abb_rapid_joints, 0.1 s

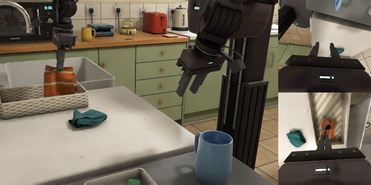R joints 100 21 -111 63 -72 11 -46, 640 -162 1005, 14 0 -99, -1 -100 0, 3. L joints 101 85 -104 115 -71 20 40, 406 295 1021, 5 -43 -90, 99 12 0, 37. Torso joints 791. Base. Camera 847 890 1258, -43 -85 -32, -90 44 2
T_ROB_R: MoveAbsJ [100.0,20.7,-111.3,62.7,-72.0,10.8,-46.1], vmax, fine, tool0;
T_ROB_R: g_MoveTo 2.8;
T_ROB_L: MoveAbsJ [101.2,85.0,-103.6,115.5,-70.7,20.0,40.4], vmax, fine, tool0;
T_ROB_L: g_MoveTo 36.8;
Set_torso [791.2];
Set_base [0.0,0.0,0.0];

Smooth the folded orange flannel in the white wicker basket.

T_ROB_R: g_MoveTo 3.8;
Set_base [0.0,-0.1,0.0];
